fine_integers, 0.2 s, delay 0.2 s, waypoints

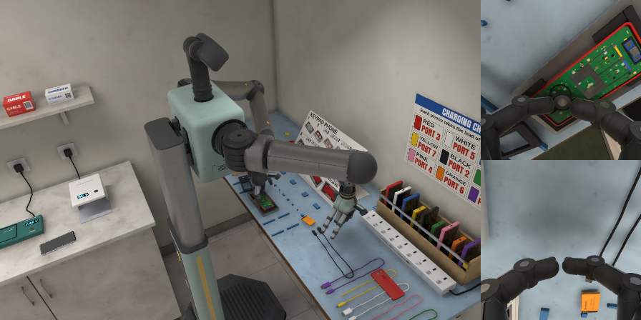R 456 -288 924, 0 1 -100, -97 -25 0, 2, tips 0 -11 129, 23 103 129, 0 9 130, -23 103 129. L 271 79 884, 0 1 -100, -71 -70 -1, 14, tips 0 18 129, 23 -86 140, 0 -14 130, -23 -87 140. Base. Camera -286 -1141 2066, 29 75 -59, 90 -43 -10
45624,-28845,92422,-24795,19235,118,242,0,-1111,12915,2303,10260,12917,0,901,13021,-2303,10289,12880,27138,7889,88449,-28902,12089,-16,1356,0,1764,12881,2303,-8637,14039,0,-1362,13044,-2303,-8729,14043,0,0,0

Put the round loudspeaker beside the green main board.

45635,-28859,92411,-24921,19259,112,392,0,-1143,12913,2303,10293,12936,0,927,13038,-2303,10282,12887,27224,8069,88249,-28943,12026,-48,0,0,1542,12777,2303,-8684,14042,0,-1012,12881,-2303,-8753,14039,-23,-16,2
